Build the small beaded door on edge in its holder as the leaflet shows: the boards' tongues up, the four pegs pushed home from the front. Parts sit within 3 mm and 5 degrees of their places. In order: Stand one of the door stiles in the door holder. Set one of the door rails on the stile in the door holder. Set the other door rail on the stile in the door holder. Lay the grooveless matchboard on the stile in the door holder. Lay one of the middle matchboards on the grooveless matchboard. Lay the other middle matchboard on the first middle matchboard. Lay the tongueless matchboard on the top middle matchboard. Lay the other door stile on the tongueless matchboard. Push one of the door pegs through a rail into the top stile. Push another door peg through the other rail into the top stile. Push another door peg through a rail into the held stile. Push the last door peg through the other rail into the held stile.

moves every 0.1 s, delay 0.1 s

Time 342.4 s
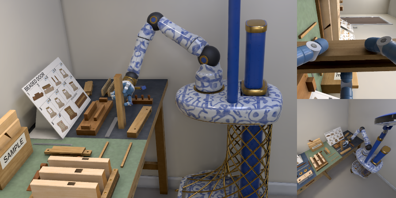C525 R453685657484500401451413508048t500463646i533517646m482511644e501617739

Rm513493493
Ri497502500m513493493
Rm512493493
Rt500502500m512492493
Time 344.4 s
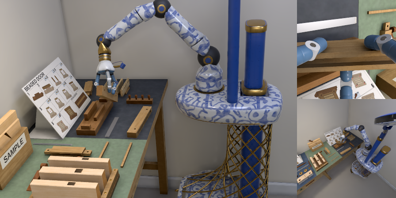C525 R433680669501586450434463435047t500462647i535515647m484509642e509594708

R464524506529501496500
R467522505527501497500
R476517503522500498500
R484512502515500499500
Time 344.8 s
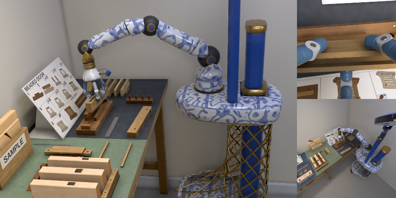C525 R419690673509599488432497427047t500462647i535515647m484509642e494610692

R492507501507500500500
R498503500503500500500
hold
hold
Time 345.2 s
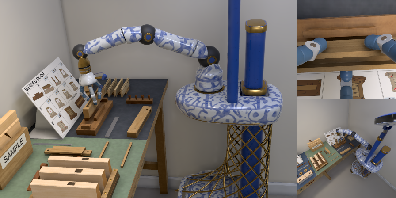C525 R416692673510600497432505427047t500462647i535515647m484509642e490619687

hold
hold
R499502499499500500500
R499505498498500500500
R498508498497500500500
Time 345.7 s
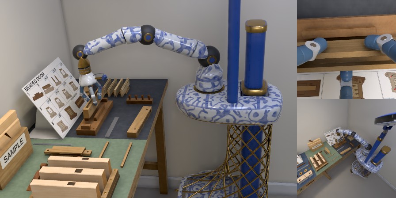C525 R416693673509599496432504427047t500462647i535515647m484509642e489619687

R498509498496501500500
R497508499
R497507500
R498506500
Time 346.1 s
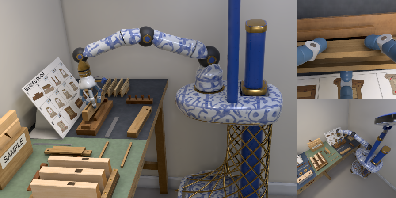C525 R414697672509599492431501428047t500462647i535515647m484509642e488622688

R499505502
R500504504
R501503506
R501503504502500499500
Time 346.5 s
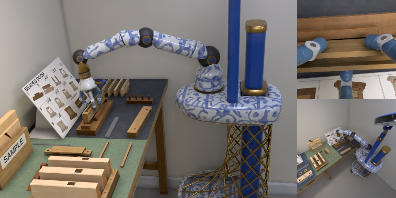C525 R414699673510599492431501428047t500462647i536515647m484509642e487623689

R500504502503500499500
R500505500503499500500
R501503501503499500500
R500501501502500500500
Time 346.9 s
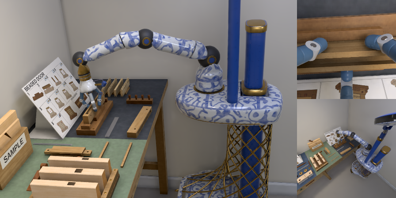C525 R414701674510599496431504427047t500462647i536516647m485509642e487624688

hold
hold
Rt500489500i510506500m496502499
Rt500481499i513507500m494503498
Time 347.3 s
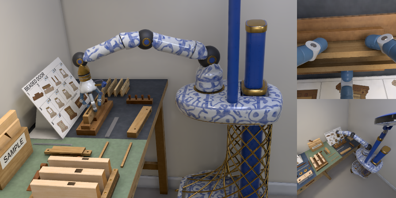C525 R414702674510599497431505428050t500460647i537516647m485510642e487625687

Rt500479499i514508500m494503498
R501501500t500488499i509506499m492504500
Rt500501500i500503500m487507504
Rt500507501i495501500m488507504
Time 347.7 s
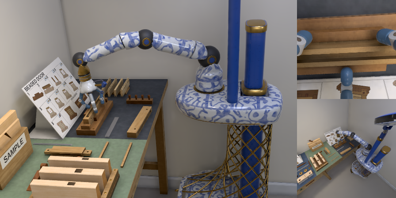C525 R415702674510599497431505428078t500441646i550524647m478513640e487625687

Rt500507500m487508503
Rt500504500m486508503
Rt500502500m486508503
Rm486508502
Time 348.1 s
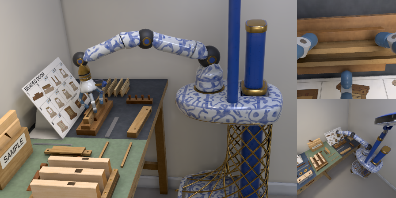C525 R415701674510599497431505428075t500449646i545525647m471517641e487624687

hold
R499502501500500499500m490506503
Ri499500500m500500503
R501499500m504497503
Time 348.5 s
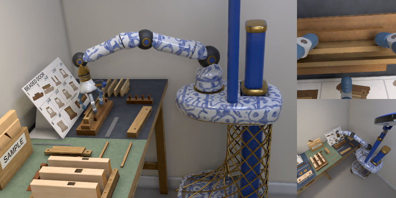C525 R414702674511599497431505428084t500449647i545525647m459524644e487625687

Rm506497502
R500499500
R500493500
R500486500501502500500m501499500
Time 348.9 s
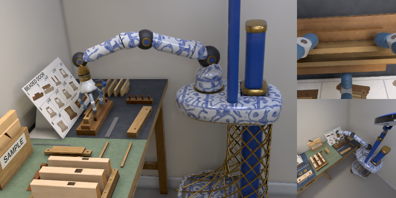C525 R414701674511599497431506428079t500449647i544525647m465521646e487625687

R501473502502508501500
R502463506503516503500
R506460515504526504500
R510463524505533505500
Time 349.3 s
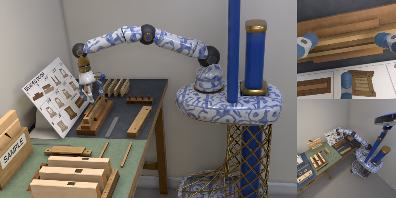C525 R415689676507600499419505442079t500449647i544525647m465520646e490619687

R514474535505537506500
R517485543505539507500e528463503
R518497548504539507500
R519506549503539508500
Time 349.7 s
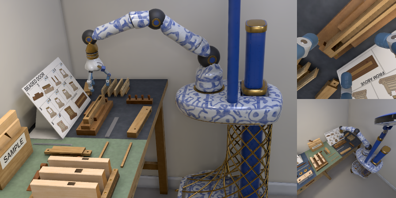C525 R423679695497600505400497503079t500449647i544525647m465520646e504599689

R518512547502537508500
R516515542502534507500
R512513532501526506500
R508508520501516504500
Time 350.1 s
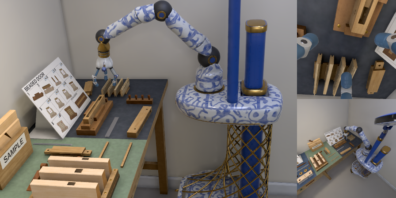C525 R429685712490599509413487547079t500449647i544525647m465520646e509593691

R505504510501509502500
hold
R500500500
hold
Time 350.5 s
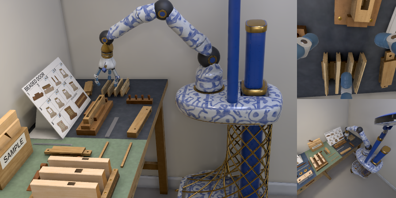C525 R431686716488599511419484557079t500449647i544525647m465520646e511592691

hold
B505499501
B515498503
B524498505
B530498507
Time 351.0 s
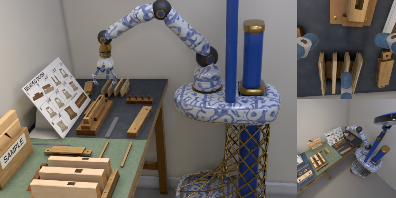C525 R427686716488599511419484556079t500449647i544525647m465520646e508592692

B533497508
B532497507
B527498506
B518499505
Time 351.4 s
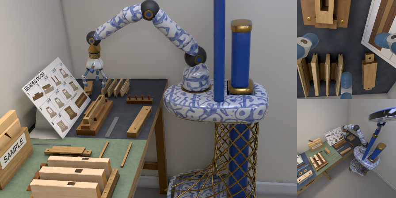C525 R413687717488599511418484554079t500449647i544525647m465520646e495592694

B509499502
hold
hold
hold
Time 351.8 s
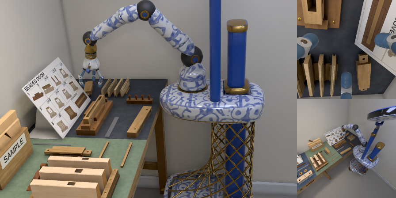C525 R410686717488599511417484554079t500449647i544525647m465520646e490592695

hold
hold
R499500507500506501500
R497500516501513502500
R494501528502521504500
